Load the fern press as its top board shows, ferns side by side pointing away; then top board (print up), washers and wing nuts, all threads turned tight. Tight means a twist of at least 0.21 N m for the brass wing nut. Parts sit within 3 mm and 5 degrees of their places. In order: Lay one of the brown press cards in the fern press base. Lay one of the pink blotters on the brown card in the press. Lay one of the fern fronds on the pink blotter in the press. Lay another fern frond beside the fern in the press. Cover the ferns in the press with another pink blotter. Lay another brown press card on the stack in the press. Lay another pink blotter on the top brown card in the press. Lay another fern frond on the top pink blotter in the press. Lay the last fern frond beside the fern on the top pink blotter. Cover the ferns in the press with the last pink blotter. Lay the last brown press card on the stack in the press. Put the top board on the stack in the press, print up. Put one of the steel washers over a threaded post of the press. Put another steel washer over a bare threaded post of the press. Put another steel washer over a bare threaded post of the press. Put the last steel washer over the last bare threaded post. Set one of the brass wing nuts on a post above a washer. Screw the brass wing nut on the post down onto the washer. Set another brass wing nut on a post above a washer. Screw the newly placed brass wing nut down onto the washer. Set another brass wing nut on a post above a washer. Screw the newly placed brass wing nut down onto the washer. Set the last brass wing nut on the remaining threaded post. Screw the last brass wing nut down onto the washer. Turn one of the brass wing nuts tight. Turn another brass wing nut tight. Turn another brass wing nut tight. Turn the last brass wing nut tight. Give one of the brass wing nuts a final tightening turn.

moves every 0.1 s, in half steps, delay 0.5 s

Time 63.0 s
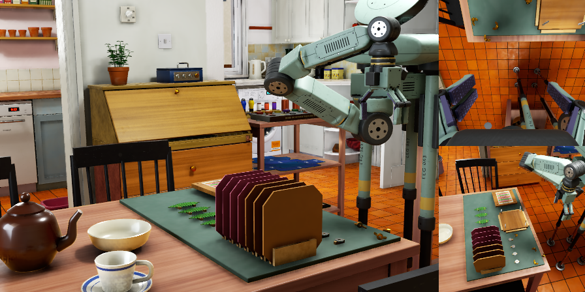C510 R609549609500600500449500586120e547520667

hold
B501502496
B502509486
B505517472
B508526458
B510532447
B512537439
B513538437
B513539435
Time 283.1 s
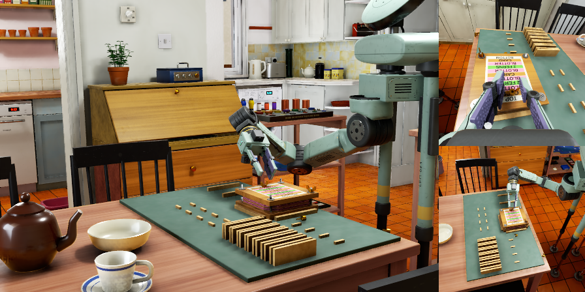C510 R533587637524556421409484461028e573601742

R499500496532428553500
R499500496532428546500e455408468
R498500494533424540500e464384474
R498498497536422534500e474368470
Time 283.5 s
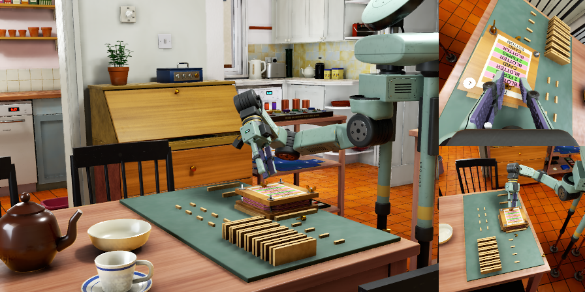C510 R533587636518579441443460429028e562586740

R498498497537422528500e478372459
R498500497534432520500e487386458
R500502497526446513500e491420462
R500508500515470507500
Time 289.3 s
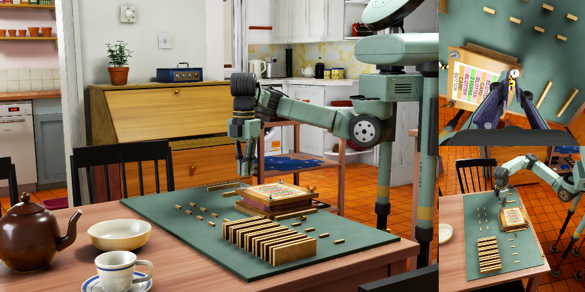C510 R517585628500600500420501560011e540544713

hold
hold
hold
hold
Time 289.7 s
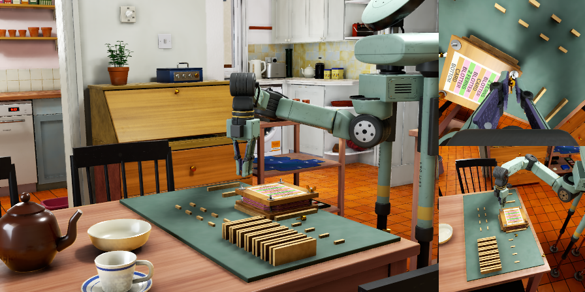C510 R516585628500600500413500550011e540545713

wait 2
R500504500
R498508501
R498510504
R498510504
R498510504
R500510503
R500510503
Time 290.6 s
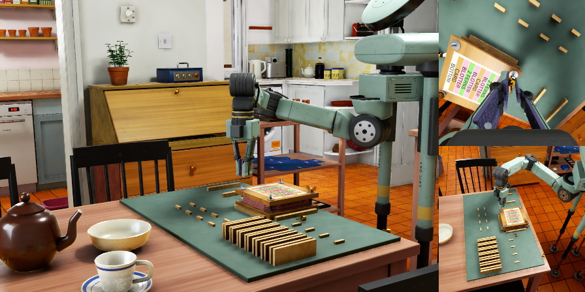C510 R516585628500600500413500550011e540545713

R497510502
R497512502
R498512501
R500510500
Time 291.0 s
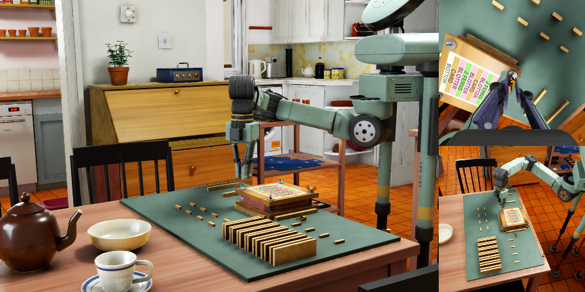C510 R516587629500600500413500550011e540546714

R500510500
R500510500
R500512500
R500510500
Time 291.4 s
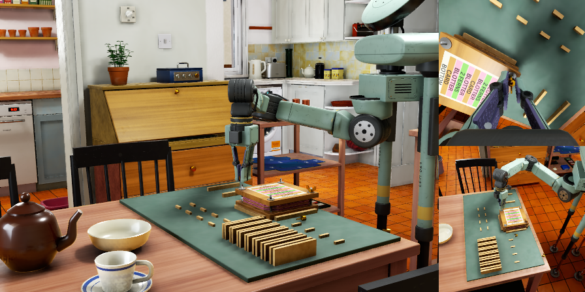C510 R515590629500600500413500550011e540548714

R500510500
R500508500
hold
hold
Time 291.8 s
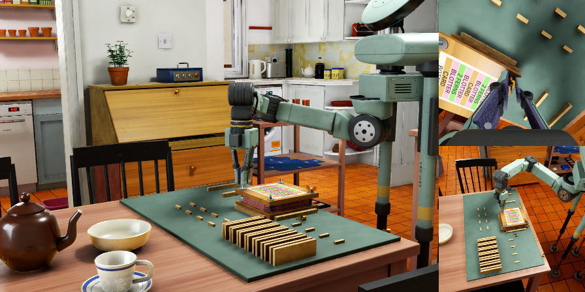C510 R515592629500600500413500550011e540549715

R500502500499548498500
R501502502499598498500
R501502502500626500500
R500502500500628500500
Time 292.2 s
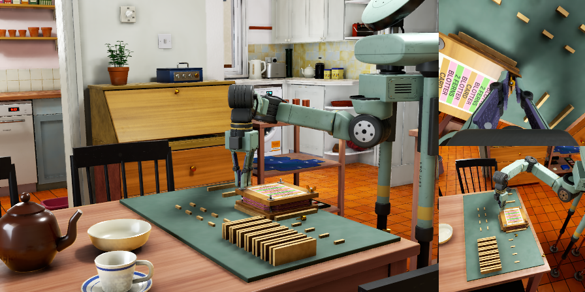C510 R515593629500600500413500550011e540550715

R500502500500626500500
R500502500500630500500
R500502500500628500500
R500502500500626500500
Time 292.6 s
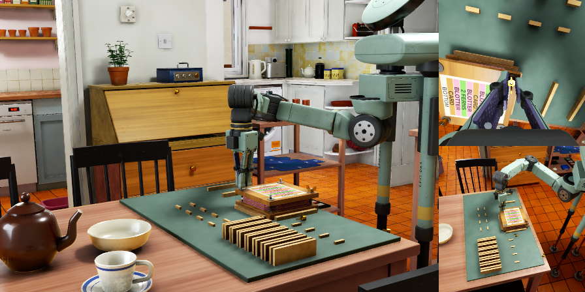C510 R515593629500600500442500582011e540548715

R500502500498626501500
R500502500498630501500
R500502500500626500500
R499502498500626500500e503488498
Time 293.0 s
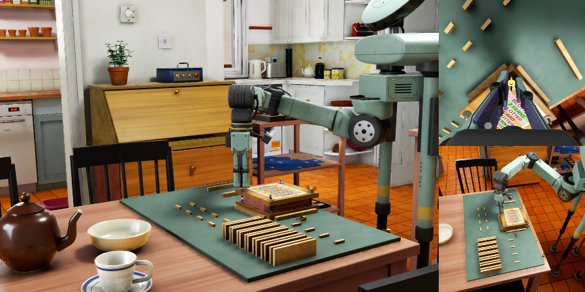C510 R516593629500600500528500596011e542542715

R500502500500628500500
R500502500500626500500e496510501
R500502500500628500500e498504501
R499502498498628501500e496512501
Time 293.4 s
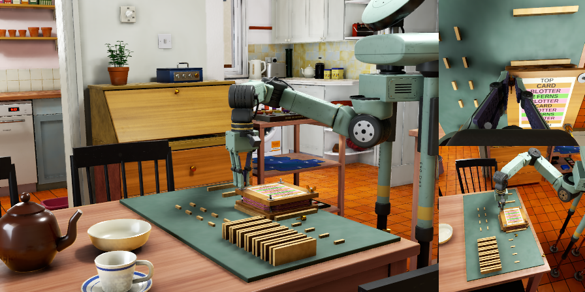C510 R516593629500600500592500539011e544535715

R500502500500630500500e500502500
R498502501500628500500e500500500
R498502501500626500500e498504501
R498502501500626500500
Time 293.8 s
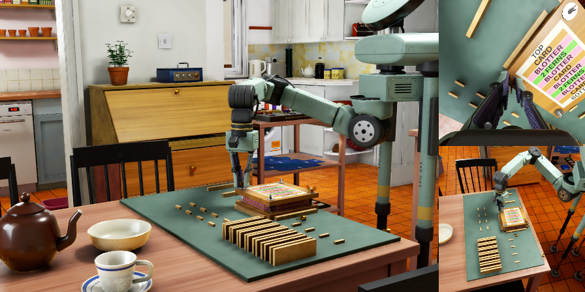C510 R516593629500600500588500453011e545532715

R498502501500628500500e501500502
R498502501498628501500e501502502
R500502500500628500500e500506503
R500502500500628500500e500504503
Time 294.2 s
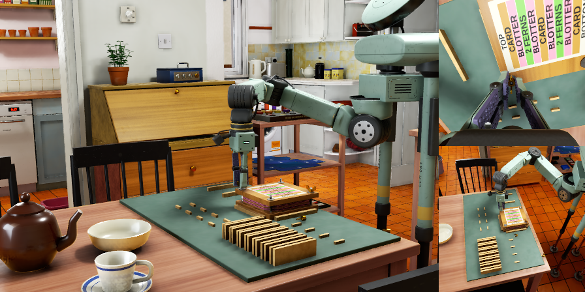C510 R515593629500600500517500402011e544533715

R500502500500628500500
R501502502500618500500
R500502500500578500500
R500502500500530500500
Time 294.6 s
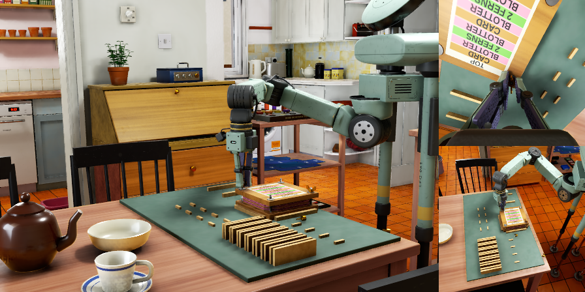C510 R515594629500600500434500425011e544533715

hold
hold
R500502500500500500511
hold
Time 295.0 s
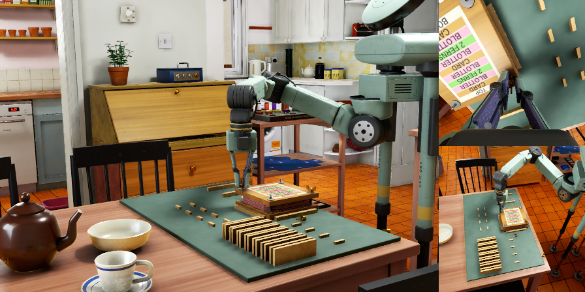C510 R515594629500600500400500499011e546530714

hold
hold
R500500500500492500515
R500500500500452500500e492520503
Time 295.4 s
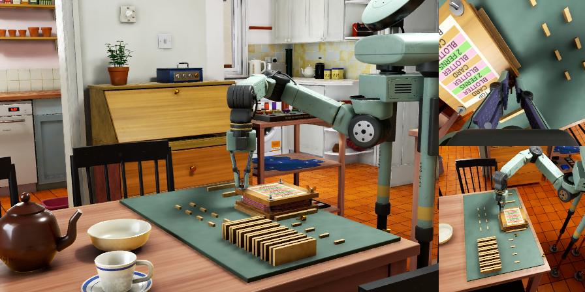C510 R515594629500600500400500506011e546529714

R500500500500408500500
R502500499500384500500
R502500499500378500500
R500500497500380500500e487540502
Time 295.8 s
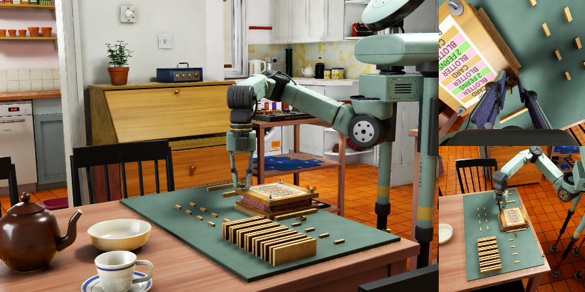C510 R515594629500600500400500505024e546529714

R499500498500380500500
R500500500500382500500
R501500502501380502500
R500500500501380502500
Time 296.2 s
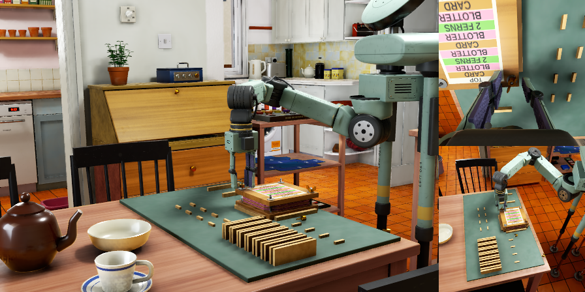C510 R515594629500600500416500445038e544534715

R500500500500380500500
R500498500500380500500e493532500
R501498502500378500500e500502500
R500500500500380500500
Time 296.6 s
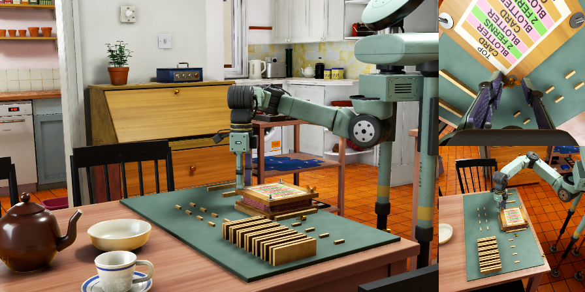C510 R515594629500600500486500401038e542541715

R500500500501378502500
R500500500500378500500e499504498
R501500502502378499500e504486502
R500498503500378500500
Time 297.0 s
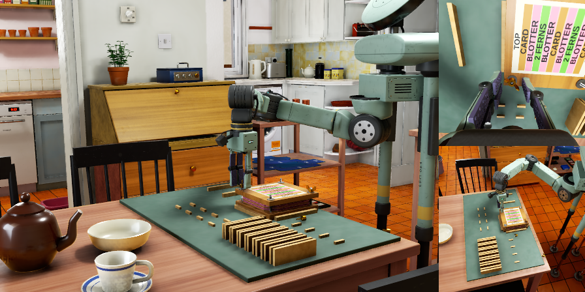C510 R515593629500600500565500424038e541547715

R500500500500378500500
R500502500500380500500e502496503
R500500500501378502500
R498498501501380502500
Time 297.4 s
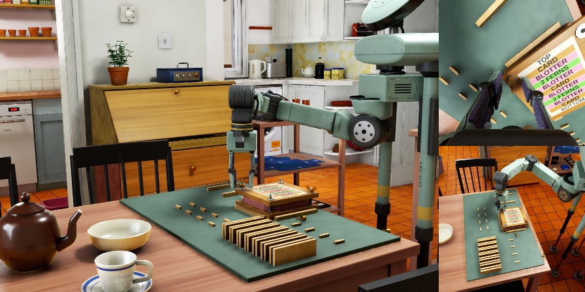C510 R516594629500600500600500498038e540547715

R500500500500378500500e500500500
R500500500500378500500e504486502
R500498500500380500500
R497500500500382500500
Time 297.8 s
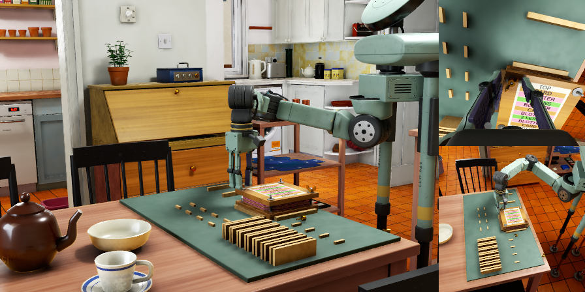C510 R516594629500600500567500574038e541547715

R497500500500380500500
R500500500501380502500
R500500500501384502500
R500500500501424502500
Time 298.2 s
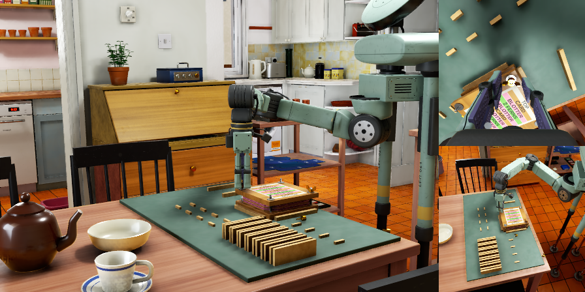C510 R516593630500600499488501599038e541546716

R500500500500470500500
R502500499
hold
hold
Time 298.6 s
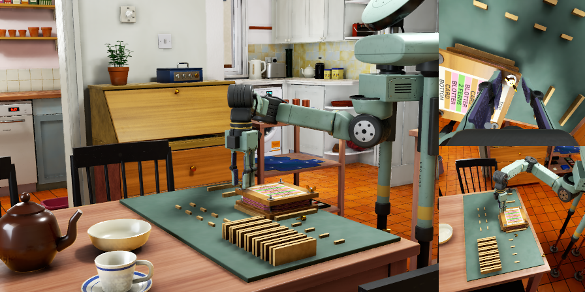C510 R515593629500600500418500557038e540550715

hold
R500500500500502500483
hold
R500500500500500500500
hold
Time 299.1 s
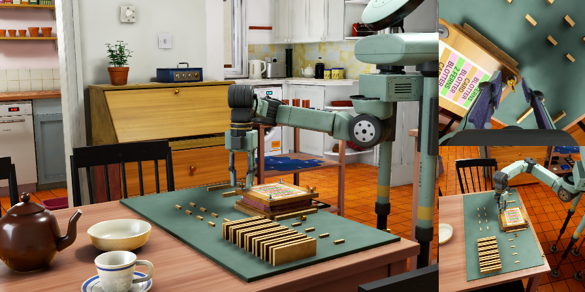C510 R515593629500600500407500537038e539552715

hold
hold
R500500500500526500479
R500500500500570500500
R500500500500606500500
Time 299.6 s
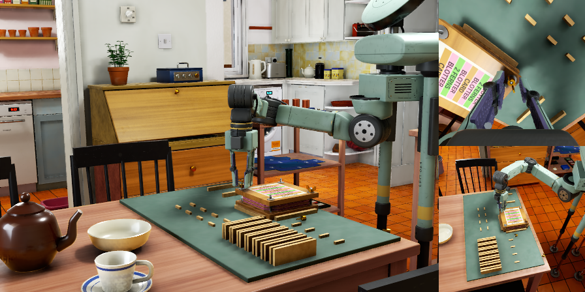C510 R515593629500600500407500537023e539552714

R500500503500618500500
R501500502500622500500
R501500502500620500500
R500500500499624498500
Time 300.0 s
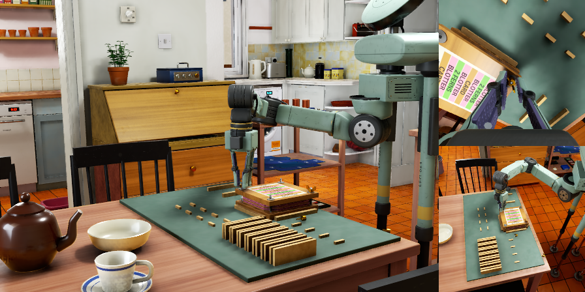C510 R515593629500600500412500548015e539552715

R500500500499620498500
R500500500498624501500
R500500500498622501500
R500500500498620501500
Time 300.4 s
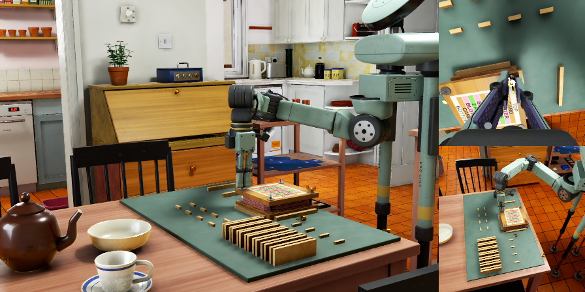C510 R515593629500600500476500597011e541547715

R500500500500622500500
R500500500500620500500
R500500500500624500500e506482498
R499500498501624502500e502494499
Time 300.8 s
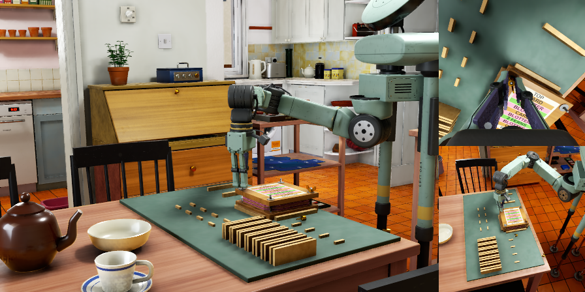C510 R515593630500600500557500582011e542541715

R499500498500620500500
R499500498500622500500e500500500
R500500500501620502500e500498500
R500500500501622502500e499500498
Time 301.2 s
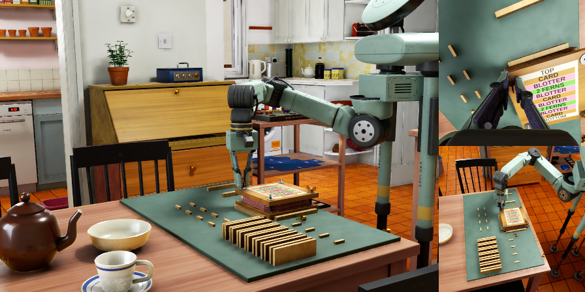C510 R516593629500600500597500522011e544535715

R498500501500622500500e500500500
R498500501500620500500
R498500501500622500500e499502498
R498500501501620502500e499500498
